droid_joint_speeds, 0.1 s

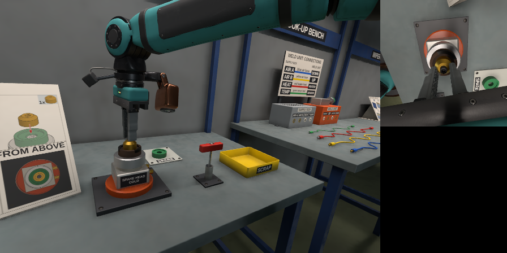R joints -46 0 100 0 80 112, 472 433 158, 0 0 -100, 91 41 0, 22. Camera -12 402 306, 94 -25 -24, -24 -97 7

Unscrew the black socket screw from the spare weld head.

[0.02, -0.04, 0.05, 0.03, -0.10, 0.88, 0.80]
